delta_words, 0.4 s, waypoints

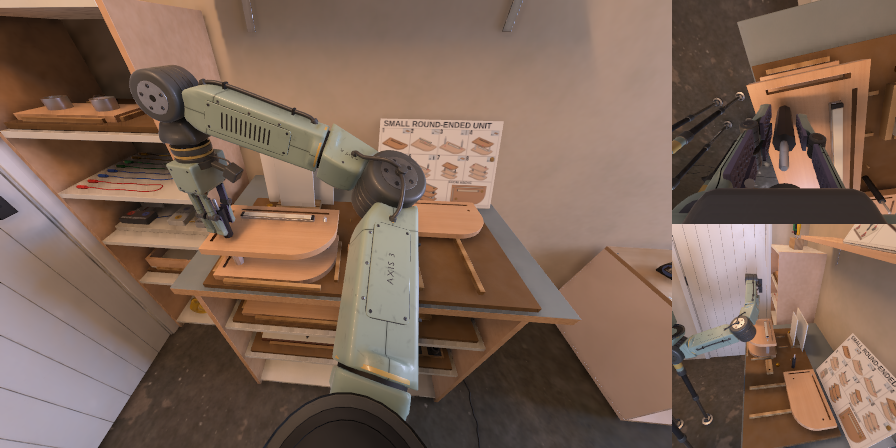R -251 312 385, 0 100 0, 29 1 96, 31. Base. Head 5 40. Camera 489, 0 64 77, 100 0 0

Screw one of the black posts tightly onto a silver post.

R right 1 ccw 56 B499500500
